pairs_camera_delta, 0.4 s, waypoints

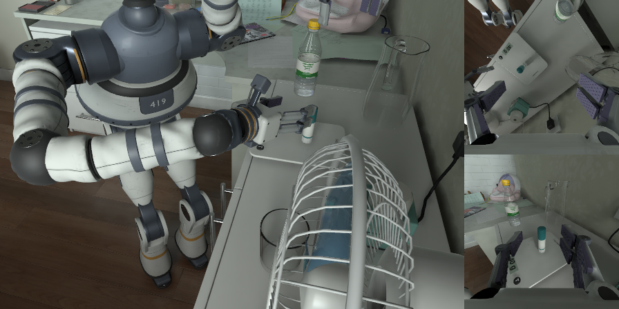R 122 -94 722, 67 -27 69, 72 46 -52, 70. L 239 -284 734, 0 76 65, 86 -33 39, 120. Camera 1348, 0 -76 -65

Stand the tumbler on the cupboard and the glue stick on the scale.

done
